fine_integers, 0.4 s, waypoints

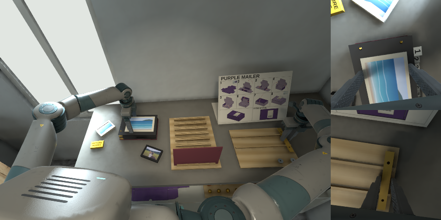R 485 -821 27, 0 0 -100, -11 -99 0, 26. L 716 27 64, 0 1 -100, 99 -17 0, 114. Base. Camera 19 -142 907, 67 -3 -74, -12 -99 -6
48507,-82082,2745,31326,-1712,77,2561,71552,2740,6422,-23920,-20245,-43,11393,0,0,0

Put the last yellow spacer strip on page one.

48520,-82050,2712,31326,-1713,76,2561,71554,2759,5194,-23926,-20252,-37,10088,-7,-13,3
